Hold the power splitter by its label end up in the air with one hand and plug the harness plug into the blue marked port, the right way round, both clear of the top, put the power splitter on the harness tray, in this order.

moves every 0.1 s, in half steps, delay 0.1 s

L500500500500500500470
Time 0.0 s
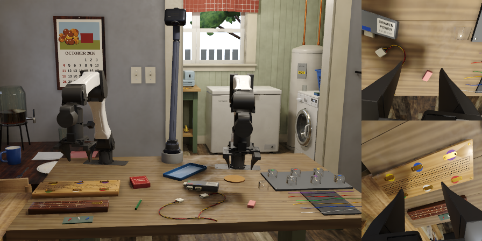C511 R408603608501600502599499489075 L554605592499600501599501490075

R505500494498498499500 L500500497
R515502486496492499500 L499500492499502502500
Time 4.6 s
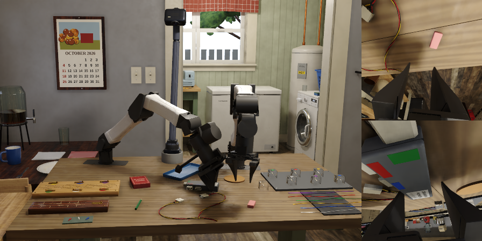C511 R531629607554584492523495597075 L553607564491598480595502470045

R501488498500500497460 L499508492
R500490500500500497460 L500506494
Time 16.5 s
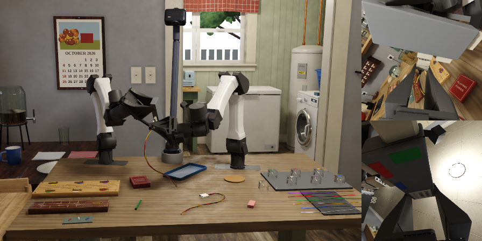C511 R478554624572458445526443578045 L474570622401510510514587548022

L500486516492508506500
R496478502487504499500 L500488516
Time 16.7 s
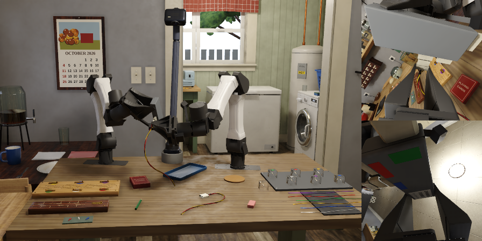C511 R478554624572458445527444579045 L474569622401509510513588546022

R496478502 L501488514
hold
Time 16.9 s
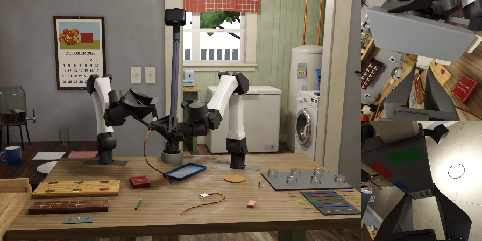C511 R478554623572458445527445579045 L474569623401509511513588546022

hold
R493486496493504499500 L503486518495508506500
R481524467506520505500 L512468553489524509500
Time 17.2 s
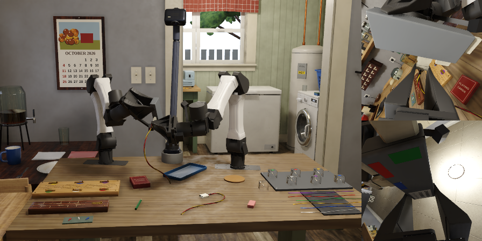C511 R478554623572458445528445579045 L474569623401509511513588546022

R466570433522536514500 L524446591483542517500
R449618407542548521500 L536428622463558526500
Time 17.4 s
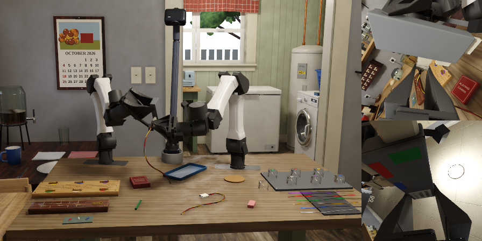C511 R478554623572458445528446579045 L474568623401508512513588545022

R435656389558560525500 L545412646448570534500
R430664388561560524500 L548412649446572535500
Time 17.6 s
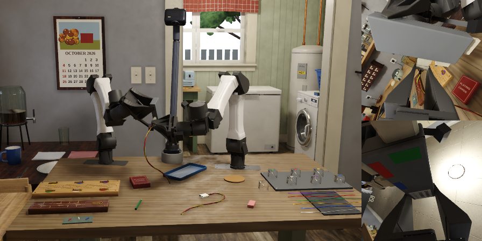C511 R478555622572459444529444578045 L474567624401507512512590542022

R432658392556560528500 L548418646455572530500
R435632398535558530500 L545432643484572518500
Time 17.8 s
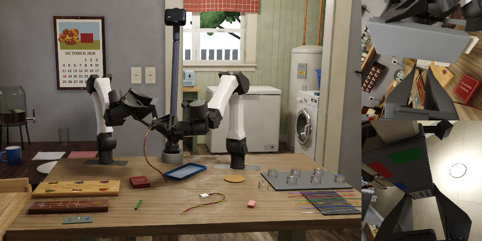C511 R478556622572461442529442576045 L474567624401506513511591540022

R436600406513558533500 L544444640512572508500
R439594406509556535500 L544446637517572505500
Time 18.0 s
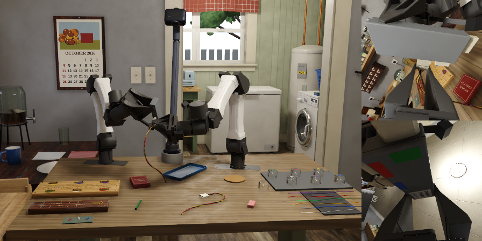C511 R477556622572460443530443577045 L474567625401507513512590542022

R437602405516556533500 L544442637508572509500
R437634399542556529500 L546426639466570526500
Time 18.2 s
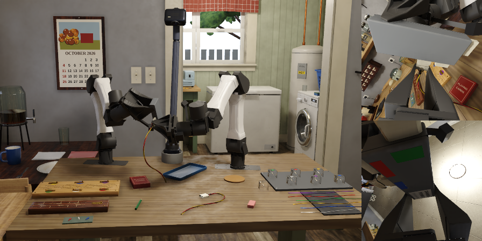C511 R477555622571460443531445578045 L474568625401508514514587547022

R434664394565558523500 L547408643426570544500
R432670392571558520500 L549404644418570548500
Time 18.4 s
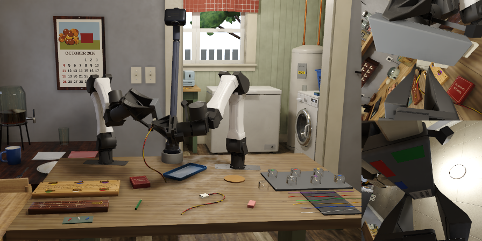C511 R477556622572460443531445577044 L474568625401509514514586548022

R432662395564558521500 L547406643429570544500
R434626405536556529500 L547424640469570526500
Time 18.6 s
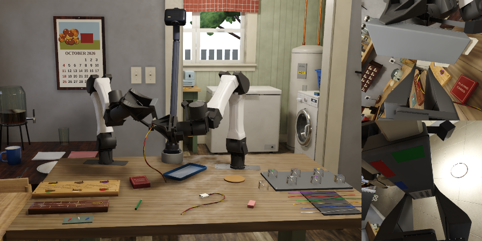C511 R477557621571462441531441575044 L474567625401508513513590542022

R438596410512554532500 L546438636505570512500
R439588412508554534500 L544442635513570509500
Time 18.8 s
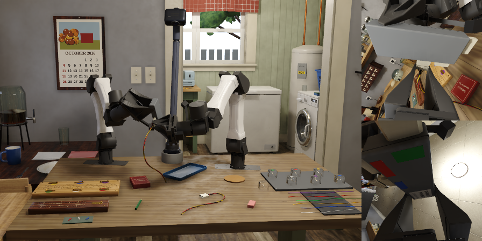C511 R477556621571461441530442575044 L474567625401508514513590543022

R439598409512554535500 L544440635506570511500
R437632402539556529500 L546426639468570528500
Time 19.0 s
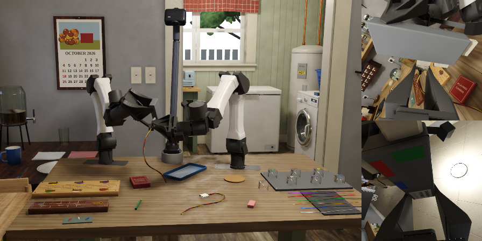C511 R477555622571460442531444577044 L474568625401508514514587548022

R435666395564556524500 L549410641428570543500
R435672395568556523500 L549406644419570546500
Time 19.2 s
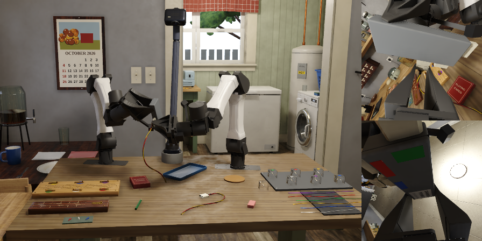C511 R477556621571461442531443576044 L474568625401508514514587547022

R434662397562556523500 L547408643429570544500
R434626405534556528500 L546424639471570527500
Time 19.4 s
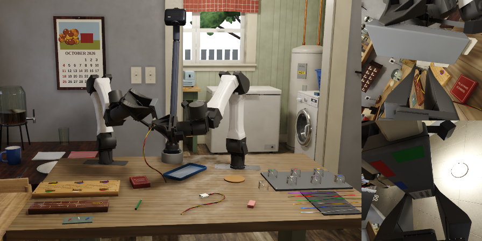C511 R477557621571462441531441575044 L474567625401508514513589543022

R438594410512554532500 L544438637505570512500
R439588412508554534500 L544442635512570511500
R440596410511554533500 L544440635505570512500
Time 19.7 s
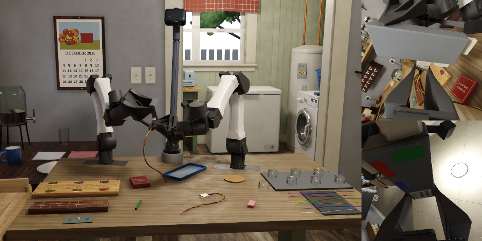C511 R477556621571461441530442575044 L474567625401508514513589543022

R437634402539556529500 L546426639468570528500
R434664397564556524500 L547410640428570543500
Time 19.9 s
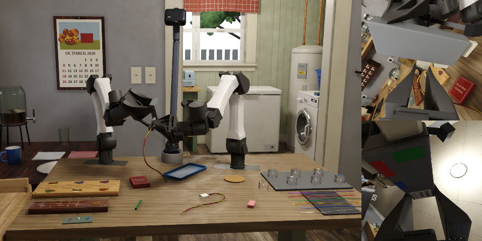C511 R477555622571460442531444577044 L474567625401508514514587548022

R434668397568556523500 L547408640419568546500
R433662398562556523500 L547410640430570543500
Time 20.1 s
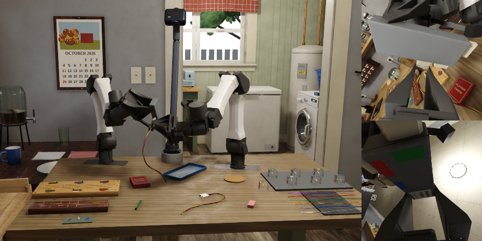C511 R477556621571460442531443576044 L474567625401508514514587547022

R437626405536556529500 L544424637471570527500
R439594412512554532500 L544438635504570514500
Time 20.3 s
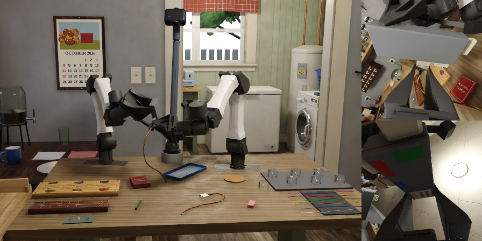C511 R477557621571462441531441575044 L474567625401508514513589543022

R441586413508554534500 L543442633511570509500
R440596410512554535500 L544440635505570512500
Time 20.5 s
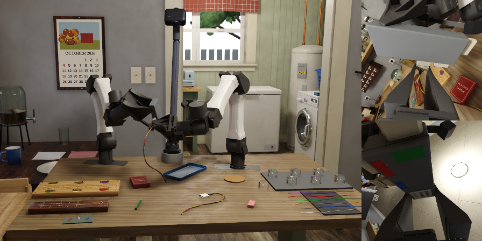C511 R477556622571460441530442576044 L474567625401508514513589545022

R438632401537554530500 L546426636466570526500
R435662395564556524500 L549410639428568543500
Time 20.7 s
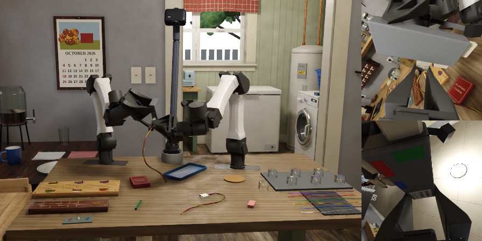C511 R477555622571460442531444577044 L474568625401509514514586548022

R434668394568556523500 L547406640419568546500
R433658398561556524500 L547408640429570544500
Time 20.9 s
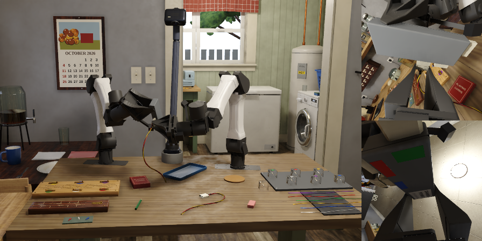C511 R477557621571461441531442575044 L474568625401508514514588545022

R436624404534556528500 L546424636469570529500
R438592410512554532500 L545438633504570514500
R439586412506554532500 L544442632511570512500
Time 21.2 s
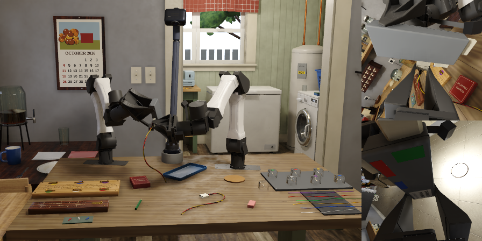C511 R477557621571462441531441575044 L474567626401508514513589543022

R439594409511554533500 L544440632505570512500
R439626403535554530500 L545430633472570526500
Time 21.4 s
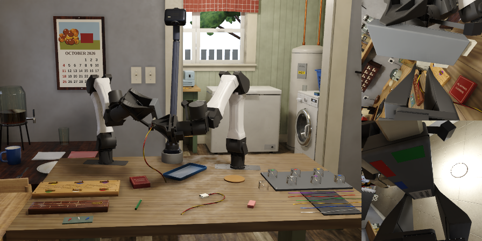C511 R477555622571460442531444577044 L474567626401508514514587547022

R438650401555554525500 L545418633440568538500
R446636407552548519500 L540422621439560537500
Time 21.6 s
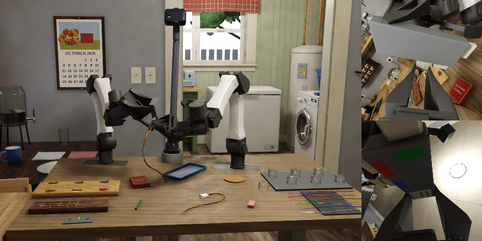C511 R477555622571460442531444577044 L474567625401508514514586549022

R458604423541538514500 L533434598452548530500
R478538470514518505500 L517466547480522514500
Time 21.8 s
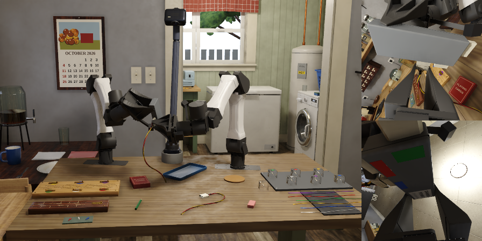C511 R477556621571461441531442576044 L474567626401508514513589544022

R498480514494496495500 L504496498499496502500
R503474521490492494500 L502502489503490500500
R504476520 L501500487503490500500
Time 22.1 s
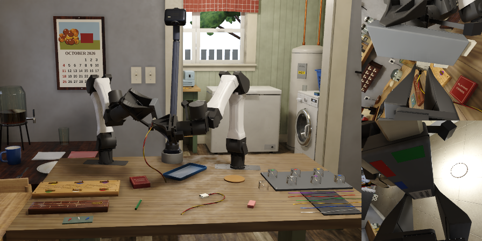C511 R477555623571459443529443577044 L474568625401509513514589544022

L502498489
hold
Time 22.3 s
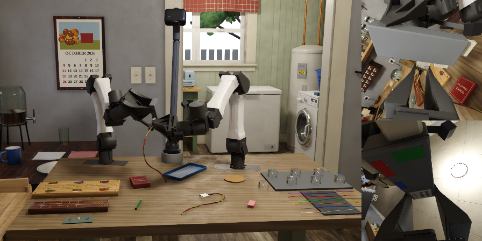C511 R477555622571460443530443577044 L474568625401508513513588545022

R498488509493500499500 L502494501499498502500
R484526473505514507500 L510472540492518509500
R468576437521532518500 L521448585481542518500
R450628411543546524500 L534426615457558531500
R436674394563556529500 L547408637433570543500
R432682392568558528500 L550406643429572544500
R434676394563556529500 L552410641436572540500
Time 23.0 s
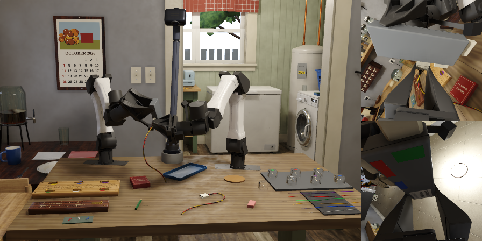C511 R477556622571461442530443576044 L474568625401508513513589544022

R436638404539556532500 L550426637469572526500
R439606409515554534500 L548440633502572513500
R440598410511554536500 L548444633511572509500
R440604410515554534500 L548440633504572511500
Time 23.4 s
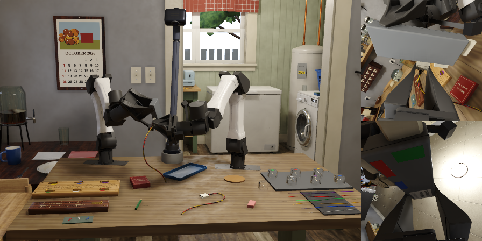C511 R477557621571461441531442576044 L474567626401507514513589545022

R437638402540554530500 L550424634465570528500
R434670397563556526500 L550408637428570543500
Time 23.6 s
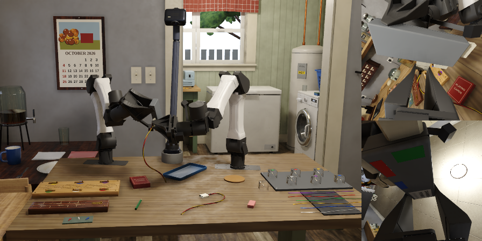C511 R477556622571461442531444577044 L474568626401508514514586548022

R434674397568556525500 L551404638421570548500
R434666399563556526500 L551408638429570544500
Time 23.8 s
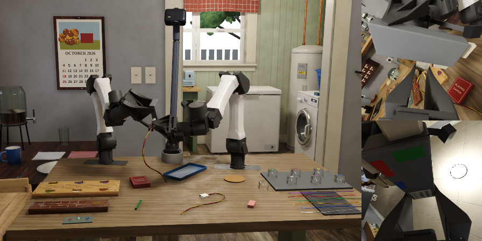C511 R477557621571462442531443576044 L474568626401508514514587547022

R436632406537554530500 L548422636468570528500
R439602412515554534500 L547436632501572514500
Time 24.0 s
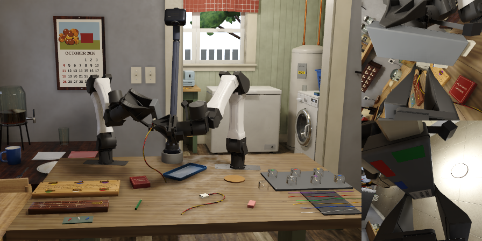C511 R477557621571462441531442575044 L475568626401508514513589544022

R439596412509554535500 L547440632508572512500
R440602410515554534500 L545438630501572514500
R439638403540554530500 L548422633465570528500
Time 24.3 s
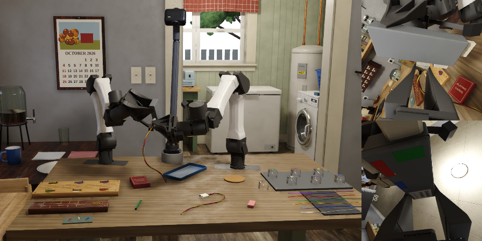C511 R477556622571461442531444576044 L475568626401508514514587547022

R435668398563556526500 L550408637428570543500
R435676398568556525500 L550404637421570548500
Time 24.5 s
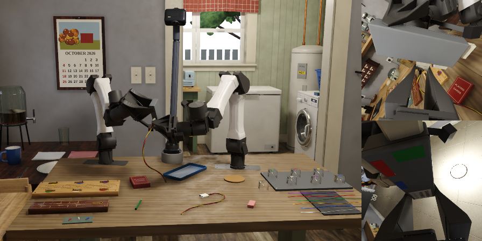C511 R477556622571461442532444577044 L474568626401508514514586548022

R434664399561556524500 L550406637432570544500
R439630406537554530500 L548420633469570529500
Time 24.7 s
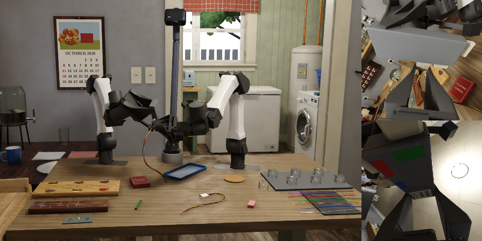C511 R477558621571462441531442575044 L475568626401508514514589543022

R440602410515552534500 L547434632502572515500
R442596412509552535500 L547438629509572511500
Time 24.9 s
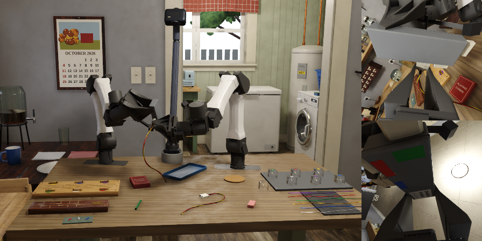C511 R477557621571462441531442575044 L475568626401508514513589543022

R442602412515552534500 L547436629502570513500
R440634405540554530500 L548424633465570528500
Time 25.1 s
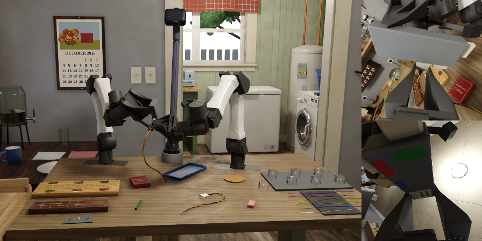C511 R477557622571461442532444576044 L475568626401509514515587548022

R437664399563556526500 L550408634429570544500
R435670398570556524500 L550404637421570548500
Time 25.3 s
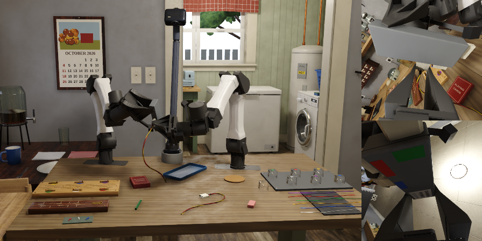C511 R477557622571461442532444576044 L474568626401509514515587547022

R436662401561556524500 L550406637429570544500
R439630406539554529500 L548420633466570529500
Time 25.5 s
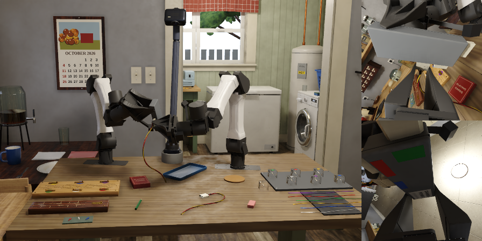C511 R477557621571462441531442575044 L475568626401508514513589544022

R440600410515552534500 L545436630501570514500
R442594412509552535500 L547440629509570511500
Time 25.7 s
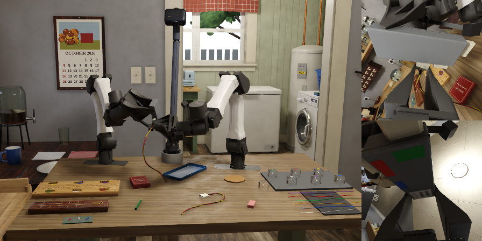C511 R477557621571462441531442575044 L475568626401508514513589544022

R442600412515552534500 L547438629504570514500
R440630405536554532500 L547424632471570527500
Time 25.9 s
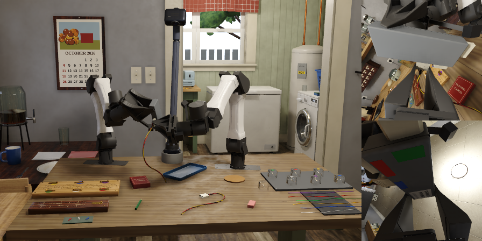C511 R477557622571461442531443576044 L475568626401508514514587547022

R438652401554554526500 L547412632442568539500
R446640407552548522500 L542416619440562538500
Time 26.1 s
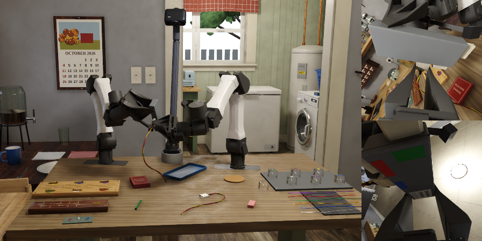C511 R477557622571461442532443576044 L474568626401509514514587547022

R457606425542538516500 L535430597451550531500
R480540469517518505500 L520462547474524517500
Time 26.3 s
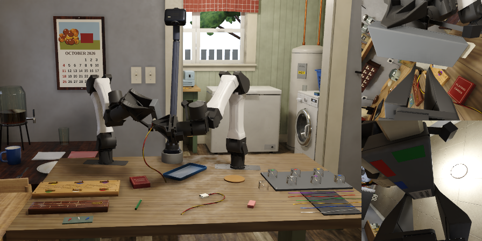C511 R477557621571462441531443576044 L475568626401509514514588545022

R499482510495498496500 L507494498495500503500
R505478515493494496500 L505500488500494500500
R507480514493494496500 L503498487
hold
hold
R507470522488490495500 L500508479501488498500
R509460535484486494500 L499518465502480494500
R511454542483482493500 L499522459504478493500
R510454540 L499522459
R506470524488490495500 L500512476503488497500
R500486506493498499500 L501500496499496502500
R499490502494500500500 L501496498499498502500
hold
L501498498499498502500
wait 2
R500492506496498499500 L501498498499498502511
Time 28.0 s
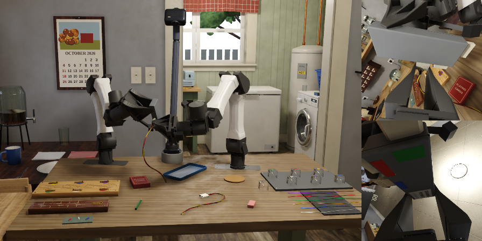C511 R477555623572459443529443577044 L475569625401510513515588546022

R498496506497498500500
R498500506500500500500 L503498500500500500500
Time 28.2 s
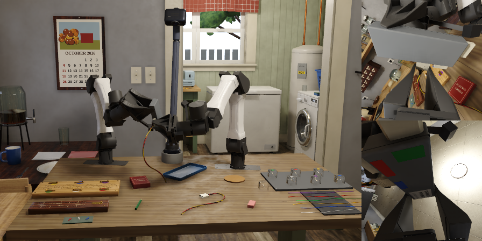C511 R477555623572459443529444577044 L475569625401510513515588546033

R495502506 L504498501
R495498506 L518500500
R493496505 L534500495500500497500
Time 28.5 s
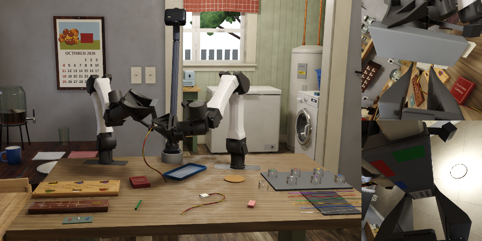C511 R477555623572459443529443577044 L475569625401510513515588546033

R497504500499500507500 L551504475498496496500
R505518491501500517500 L562506453495490493500
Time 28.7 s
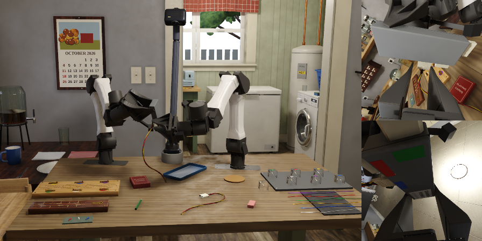C511 R477555623572460443529443577044 L476569624401510512514588546033

R521534479501498533500 L558510437491484492500
R542544468500498543500 L546512426488478489500
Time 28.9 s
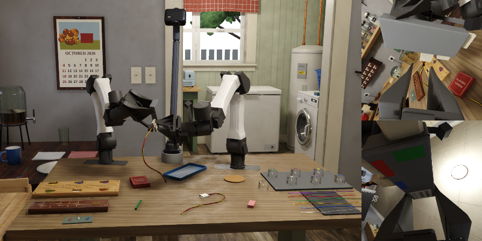C511 R478558623573463443531443576044 L481570619401512508514588546033

R557548462498494551500 L533510423484476488500
R567558463495492557500 L527516417483474485500
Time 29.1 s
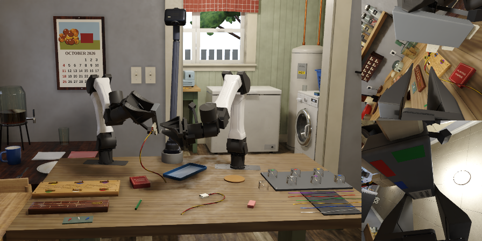C511 R479560622576468443534445576044 L484571615401514503514588546033

R572570473495488560500 L526528413486472480500
R570576481494484561500 L528538410489470477500
